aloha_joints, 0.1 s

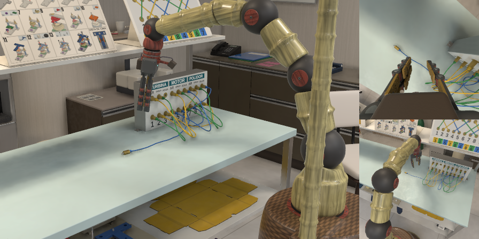R joints -3 17 18 70 4 67 -32, 708 61 982, 13 8 -99, 57 -82 1, 44. Torso joints 26. Base. Camera -499 1280 1467, 62 -73 -30, -76 -65 0
[-0.061, 0.298, 0.313, 1.228, 0.074, 1.163, -0.567, 0.33, 0.026, 0.000, 0.000, 0.000]

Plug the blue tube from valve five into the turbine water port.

[-0.105, 0.307, 0.327, 1.238, 0.089, 1.155, -0.703, 0.34, 0.026, 0.000, 0.000, 0.000]
